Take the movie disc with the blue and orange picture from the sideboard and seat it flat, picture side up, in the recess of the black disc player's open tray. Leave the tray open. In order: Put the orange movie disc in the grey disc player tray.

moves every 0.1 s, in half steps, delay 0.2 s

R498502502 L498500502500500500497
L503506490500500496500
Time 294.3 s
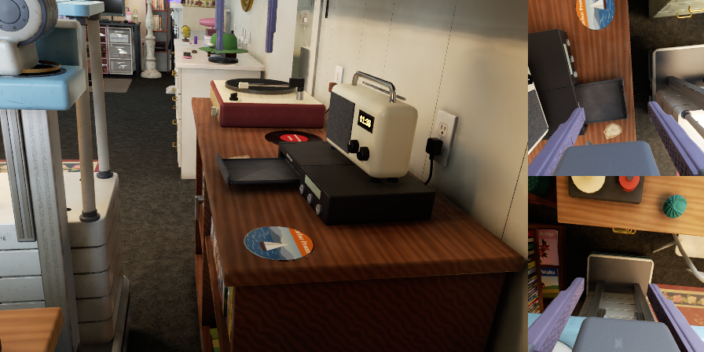C520 R379519397500600500402500482080e320427434 L493521474500600500402500482080e426430463

L510514471501500490491
L519526442502500482500
L526538417505500472493
L533546397506500466500
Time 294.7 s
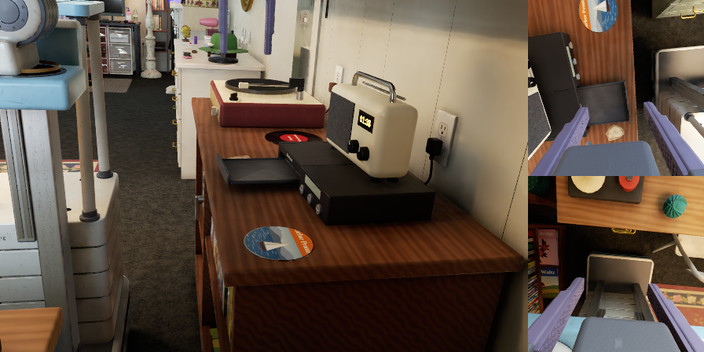C520 R379519397500600501402500482080e320427434 L496524467507600501402507482063e425430462

L536550389506500465492
L537556392507500463500
L539564398507500463493
L535566414504500464500
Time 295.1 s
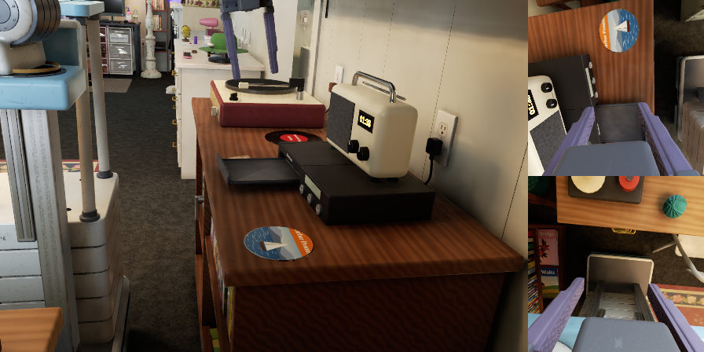C520 R379519397500600501402500482080e320427434 L502533449527596507406528482048e424429456

R498500504 L528560433502502470500
L522554450501502476500
L519550460502500480494
L518552468502500482500
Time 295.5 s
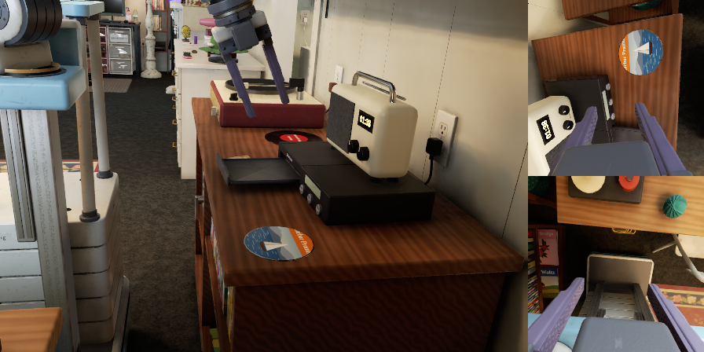C520 R379519397500600500402500482080e320427434 L507542438542590509411543484047e430432449

L517552474502500482500
L517554480502500482500
L516554482502500482500
L518566482502500480494
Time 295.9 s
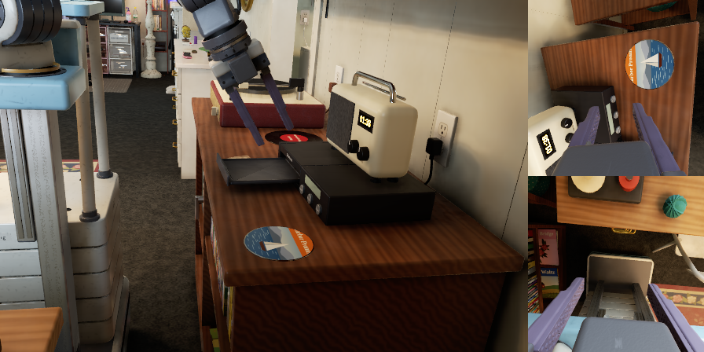C520 R378519397500600501402500482080e320427434 L510553432552585511417553485041e437437443

L525584479503500476500
L527600475503500472495
L529606477501502472500
L528602483501502478500
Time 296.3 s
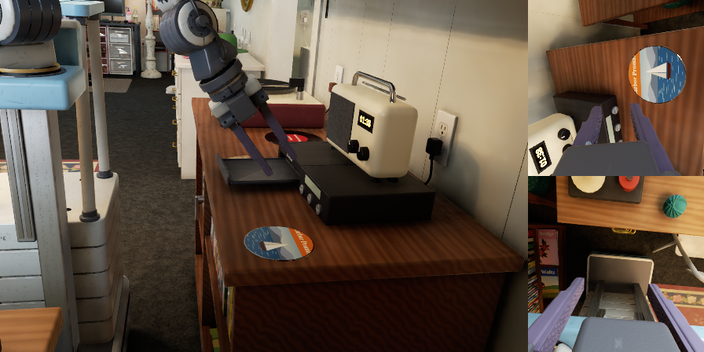C520 R379519397500600501402500482080e320427434 L514565429561578513423562486030e449447434

L527596491500500484500
L523582497
L518564502
L511542505
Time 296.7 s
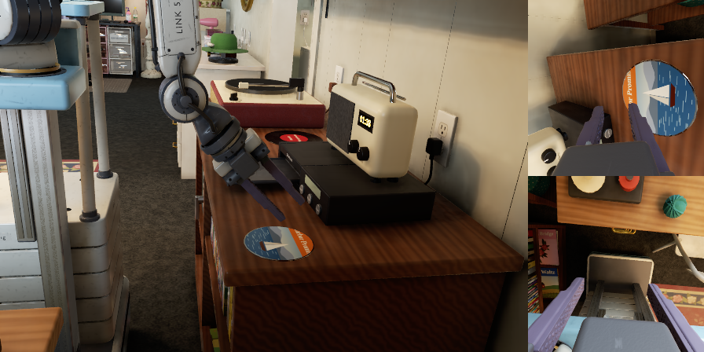C520 R379519397500600501402500482080e320427434 L519582426569571513430570487030e461464426

L505522505
hold
hold
hold
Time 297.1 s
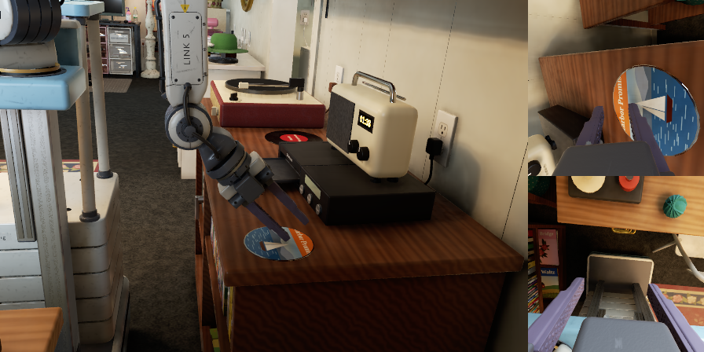C520 R379519397500600501402500482080e320427434 L521587426569571513431571487030e464470425

hold
L498500504
L497500506
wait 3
L495508507
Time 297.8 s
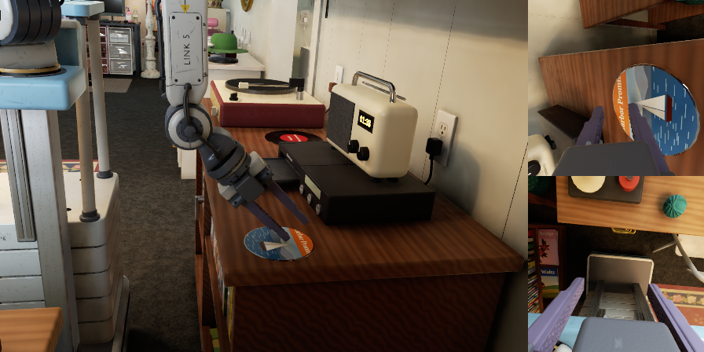C520 R379519397500600501402500482080e320427434 L520587427569571513430571487030e465469426

L495514509
L495514509
hold
hold
L486504502
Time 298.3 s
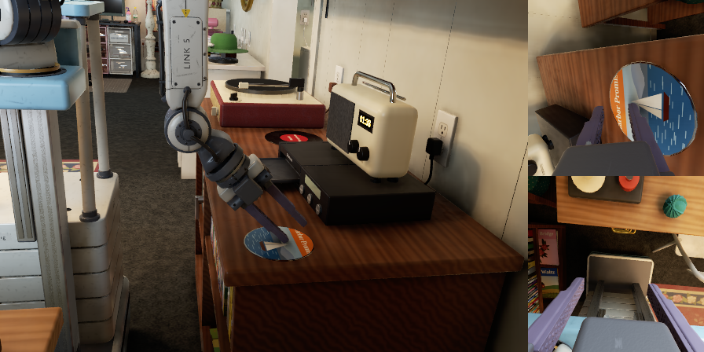C520 R378519397500600501402500482080e320427434 L520589428570571513431571487030e465471426

L470504500
L450504494
L435504490
L427504489
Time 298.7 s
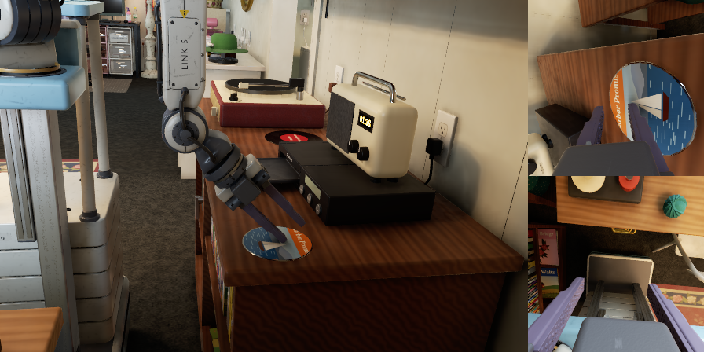C520 R378519397500600501402500482080e320427434 L518589427570570513431571486030e464470424

L425504489
L434504492
L448504494
L468504496
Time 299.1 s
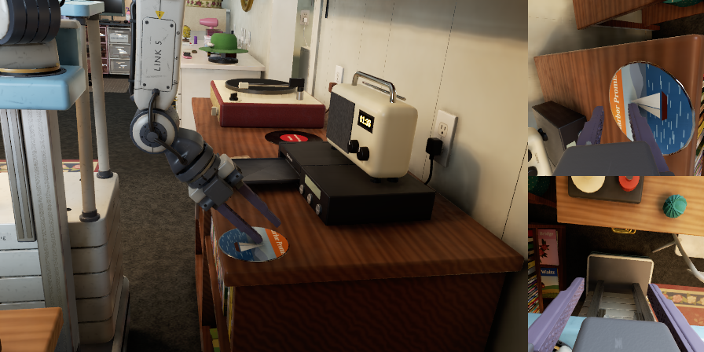C520 R379519397500600501402500482080e320427434 L505589425570570513431571487030e460470418

L482504500
hold
hold
hold
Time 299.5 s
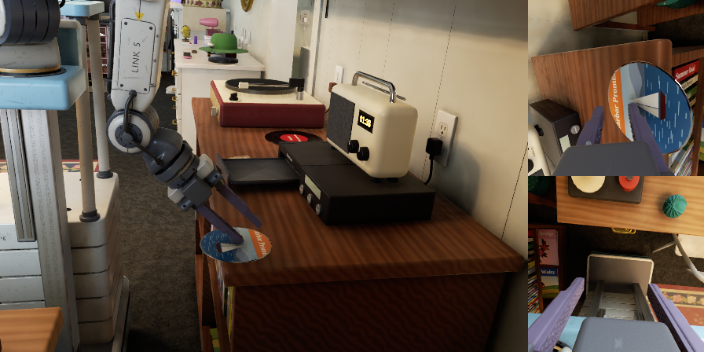C520 R379519397500600501402500482080e320427434 L501589424570570513431571486030e459470416

L492490501504500486500
L482476500505500472500
L460474495507500463500
L441480491507500459500
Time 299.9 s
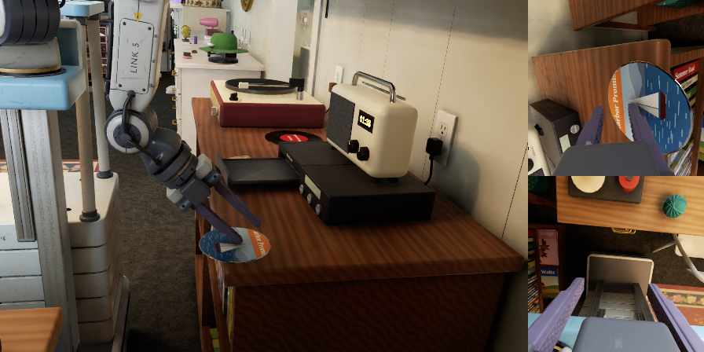C520 R379519397500600501402500482080e320427434 L500588424572568514434574487030e458472412

L425490489509500459500
L419494488509500459500
L419496488509500459500
L425500489509500457500
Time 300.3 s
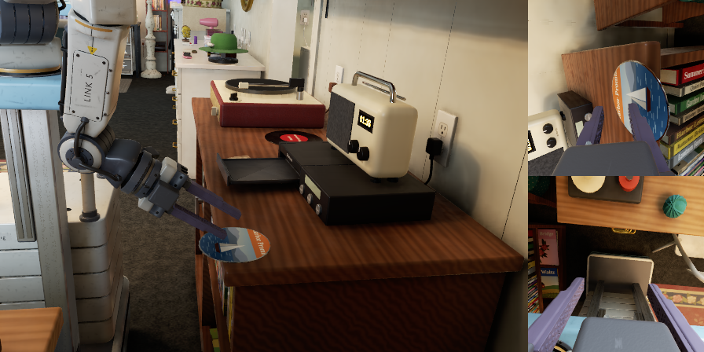C520 R379519397500600501402500482080e320427434 L490585422586548517453588491030e446486394

L441514491509500457500
L462530495507500459500
L484542500507500461500
L502546504507500463500
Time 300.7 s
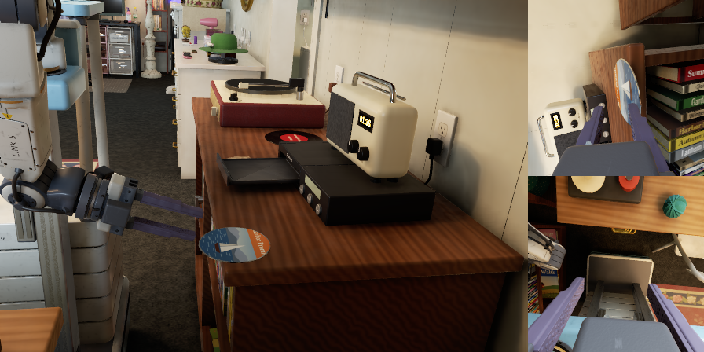C520 R378519397500600500402500482080e320427434 L478586420595524518476597496030e426506380

L517536508506500470500
L531522512504500480500
L533510510
L527504507501500494500
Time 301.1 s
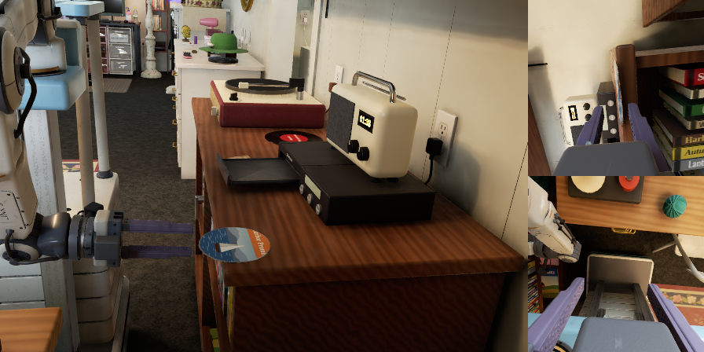C520 R378519397500600501402500482080e320427434 L480593421598502519498600499030e427524382

L516500504
L508500503
hold
hold
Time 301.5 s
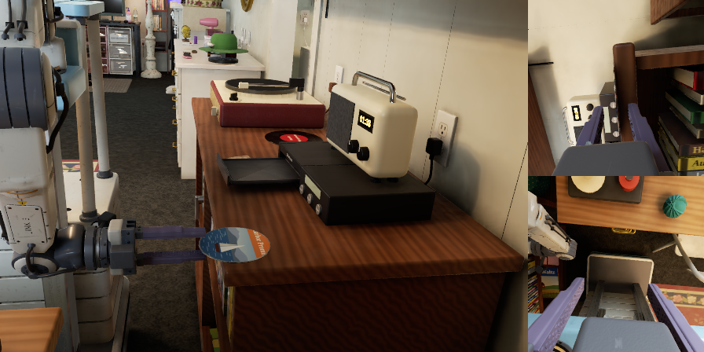C520 R378519397500600501402500482080e320427434 L483593421598500519500600500030e432526384

hold
L498500502500500500469
hold
hold
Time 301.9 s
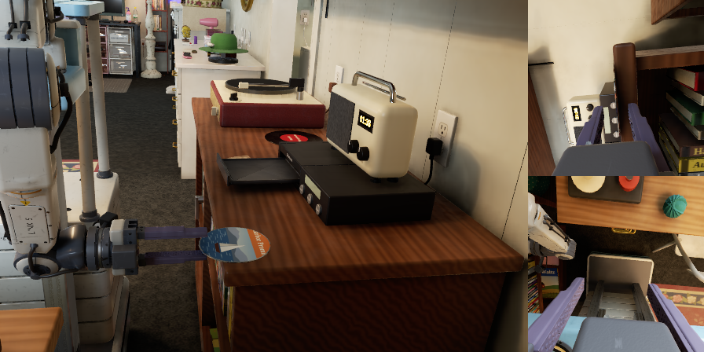C520 R379519397500600501402500482080e320427434 L484593421598500519500600500025e432526385

hold
L503490504
L509472505
L519446512500498502500
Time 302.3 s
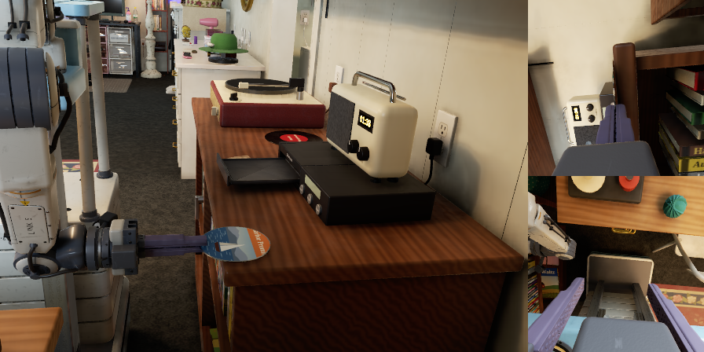C520 R379519397500600501402500482080e320427434 L484592421598500519500600500001e433525384

L527420525498494504500
L532416550495486505500
L529434580493476509500
L522458603492468513500
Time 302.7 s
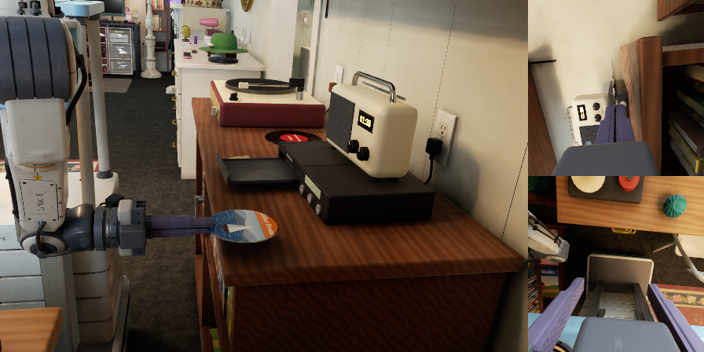C520 R378519397500600501402500482080e320427434 L488581425597502522498600499001e440513387

L515474613490464515500
L512484616490462515500
L510488616488462515500
L510488616490462515500
